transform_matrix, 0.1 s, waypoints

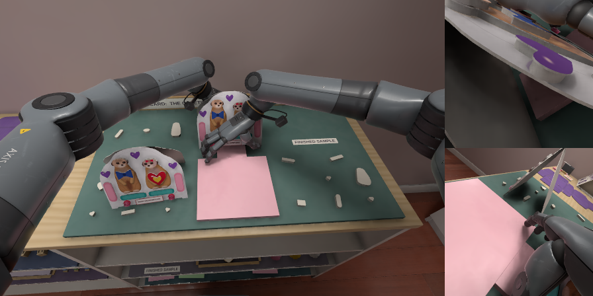R 534 -34 24, -13 -1 -99, -27 96 2, 96, tips 17 -37 106, 32 129 107, 6 131 107, -21 131 104. L 691 0 16, 8 1 -100, -12 99 0, 24, tips 17 -19 109, 27 -75 109, 6 -44 74, -13 -40 67. Base. Camera 126 0 555, 63 0 -77, -1 -100 0
right matrix: -0.953 -0.273 -0.133 0.534 -0.274 0.962 -0.013 -0.034 0.132 0.024 -0.991 0.024; gripper: 0.096; thumb: 0.017 -0.037 0.106; index: 0.032 0.129 0.107; middle: 0.006 0.131 0.107; ring: -0.021 0.131 0.104
left matrix: -0.990 -0.118 0.078 0.691 -0.118 0.993 0.014 0.000 -0.079 0.005 -0.997 0.016; gripper: 0.024; thumb: 0.017 -0.019 0.109; index: 0.027 -0.075 0.109; middle: 0.006 -0.044 0.074; ring: -0.013 -0.040 0.067
base: 0.000 0.000 0.000

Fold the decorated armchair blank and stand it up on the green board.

right matrix: -0.947 -0.289 -0.139 0.534 -0.290 0.957 -0.013 -0.034 0.137 0.028 -0.990 0.024; thumb: 0.016 -0.038 0.106; ring: -0.021 0.130 0.104
left matrix: -0.988 -0.131 0.078 0.690 -0.130 0.991 0.016 -0.001 -0.079 0.005 -0.997 0.016; gripper: 0.045; thumb: 0.017 -0.009 0.116; index: 0.028 -0.096 0.118; ring: -0.013 -0.040 0.066
